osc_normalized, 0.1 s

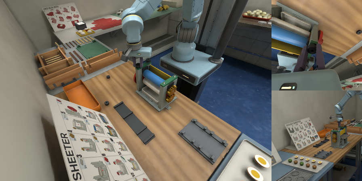R 498 14 196, -1 1 -100, 61 -80 -1, 23. Base. Camera 816 449 539, -41 -58 -70, -78 62 -6

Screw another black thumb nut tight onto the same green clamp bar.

[-0.007, -0.001, 0.000, -0.001, -0.001, -0.142, 1.00, 0.000, 0.000, 0.000]
